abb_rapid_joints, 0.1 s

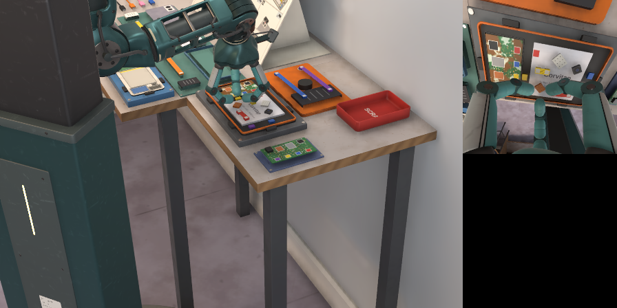R joints 38 -7 106 37 -83 113, 342 -122 37, 0 0 -100, -87 -50 0, 22, tips 0 -19 136, 17 10 136, -17 10 136. Torso joints 770. Base. Camera -898 -745 836, 74 38 -56, 44 -90 -4
MoveAbsJ [38.0,-7.4,106.3,36.7,-82.9,112.9], vmax, fine, tool0;
g_MoveTo 22.4;
Set_thumb [0.0,-19.4,136.3];
Set_index [16.8,9.7,136.2];
Set_middle [-16.9,9.8,136.4];
Set_torso [770.2];
Set_base [0.0,0.0,0.0];

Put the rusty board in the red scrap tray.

MoveAbsJ [32.5,-8.8,109.5,32.5,-77.3,124.6], vmax, fine, tool0;
Set_thumb [0.0,-19.7,136.3];
Set_index [17.0,9.8,136.1];
Set_middle [-17.5,10.2,136.5];
Set_base [-0.1,0.0,0.0];
